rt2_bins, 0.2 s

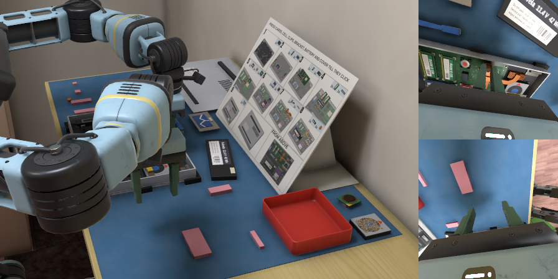R 439 -268 95, 1 -1 -100, -100 -1 -1, 60. L 547 21 46, -1 -1 -100, 1 -100 1, 11. Base. Camera 230 -1154 734, 29 82 -50, 94 -33 1

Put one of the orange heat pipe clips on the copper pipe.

0 128 128 128 128 128 128 116 127 128 126 128 128 128 255 128 128 128
